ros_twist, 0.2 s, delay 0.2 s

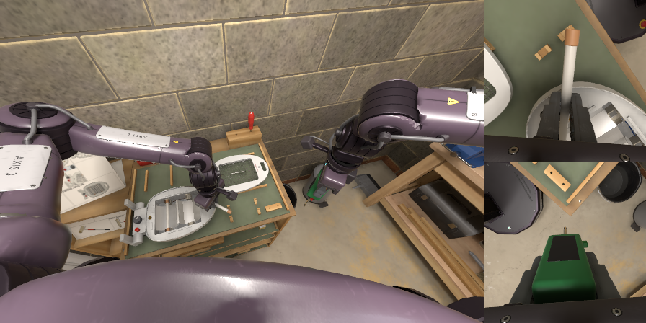R 380 -205 291, 0 0 -100, 92 -40 0, 42. L 368 135 120, 0 0 -100, -92 39 0, 10. Base. Head 5 54. Camera 130 5 741, 58 5 -81, 9 -100 0

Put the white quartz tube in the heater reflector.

right_twist: {linear: {x: 0.000, y: 0.000, z: 0.000}, angular: {x: 0.00, y: 0.00, z: 0.00}}
right_gripper: {position: 0.031}
left_twist: {linear: {x: 0.007, y: 0.178, z: -0.008}, angular: {x: -0.02, y: 0.01, z: -1.19}}
left_gripper: {position: 0.000}
cmd_vel: {linear: {x: 0.000, y: 0.000}, angular: {z: 0.00}}
head: {pan: 0.00, tilt: 0.00}
